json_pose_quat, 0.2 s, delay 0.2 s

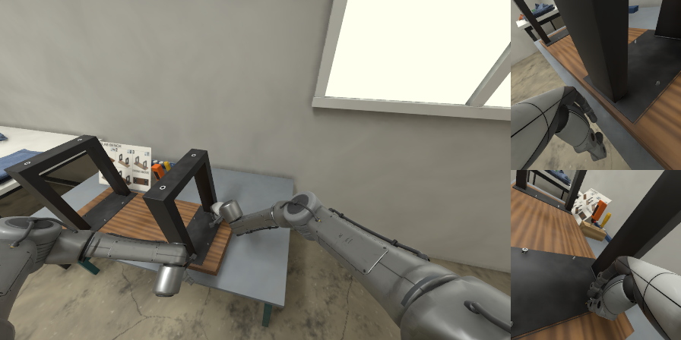R 693 176 740, 6 10 -99, 83 55 11, 1, tips 17 40 134, 26 58 136, 7 57 135, -11 46 62. L 443 273 693, 8 -30 -95, -52 -82 22, 10, tips 17 -32 123, 18 -70 124, 7 -47 80, -11 -44 71. Base. Head -2 37. Camera 143 0 1489, 79 -3 -61, -4 -100 0
{"right": {"position": [0.693, 0.176, 0.740], "rotation": [0.003, 0.471, 0.880, 0.061], "gripper": 0.001, "thumb": [0.017, 0.040, 0.134], "index": [0.026, 0.058, 0.136], "middle": [0.007, 0.057, 0.135], "ring": [-0.011, 0.046, 0.062]}, "left": {"position": [0.443, 0.273, 0.693], "rotation": [0.138, 0.952, -0.262, 0.079], "gripper": 0.010, "thumb": [0.017, -0.032, 0.123], "index": [0.018, -0.070, 0.124], "middle": [0.007, -0.047, 0.080], "ring": [-0.011, -0.044, 0.071]}, "base": [0.000, 0.000, 0.000], "head": [-0.036, 0.652]}

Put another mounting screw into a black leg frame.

{"right": {"position": [0.693, 0.177, 0.737], "rotation": [0.004, 0.471, 0.880, 0.061], "gripper": 0.000, "thumb": [0.015, 0.047, 0.132], "index": [0.025, 0.054, 0.134], "middle": [0.007, 0.054, 0.134]}, "left": {"thumb": [0.016, -0.032, 0.123], "index": [0.018, -0.069, 0.124]}}
